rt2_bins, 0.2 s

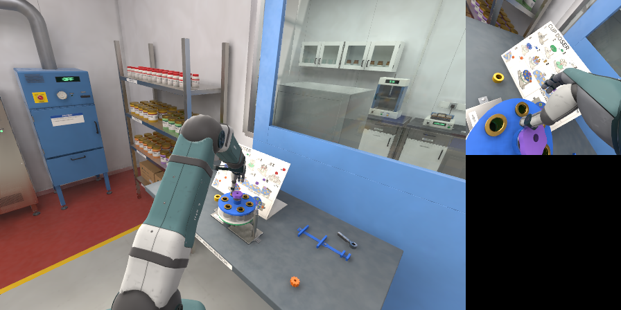R 658 -318 181, 9 -5 -100, 86 -49 10, 79, tips 26 -1 124, 21 93 125, 4 93 126. Base. Camera -208 -69 729, 89 -22 -40, -22 -97 5

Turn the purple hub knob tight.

0 126 116 128 127 128 124 56 128 129 128 128 128 128 128 128 128 128 128 128
